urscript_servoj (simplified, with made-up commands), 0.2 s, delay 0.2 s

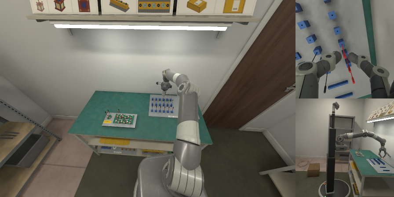R joints 24 68 34 52 -59 72 17, 816 -145 128, 12 -6 -99, 85 -50 13, 12, tips 0 -19 176, 30 121 160, 0 17 178, -30 124 157. Torso joints 826. Base. Head -7 46. Camera 19 147 896, 69 -9 -72, -12 -99 0
servoj([0.4249, 1.1944, 0.5903, 0.9120, -1.0222, 1.2496, 0.2956])
rq_move(234)
set_thumb([0.000, -0.019, 0.176])
set_index([0.030, 0.121, 0.160])
set_middle([0.000, 0.017, 0.178])
set_ring([-0.030, 0.124, 0.157])
set_torso([0.826])
set_base([0.000, 0.000, 0.0000])
set_head([-0.1234, 0.7991])

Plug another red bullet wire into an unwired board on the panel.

servoj([0.4074, 1.2171, 0.5799, 0.8647, -1.0222, 1.2883, 0.2820])
rq_move(255)
set_thumb([0.000, -0.011, 0.176])
set_index([0.030, 0.125, 0.156])
set_middle([0.000, 0.010, 0.178])
set_ring([-0.030, 0.125, 0.157])
set_base([0.000, 0.000, 0.0005])
